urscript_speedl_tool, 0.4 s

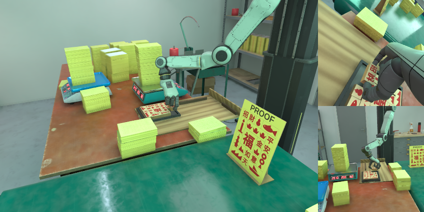R 53 594 1201, -5 99 14, 33 15 -93, 34, tips 20 20 136, 20 93 138, 8 54 76, -13 52 67. Base. Camera 1439, -2 44 90, 100 4 0

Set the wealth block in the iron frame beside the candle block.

speedl(in_tool([0.004, 0.005, 0.041, 0.12, 0.11, -0.02]), a=5)
rq_move(214)
set_thumb([0.000, 0.000, 0.000])
set_index([0.000, 0.000, 0.000])
set_middle([0.000, 0.000, 0.000])
set_ring([0.000, 0.000, 0.000])
set_base([0.000, 0.000, 0.000])
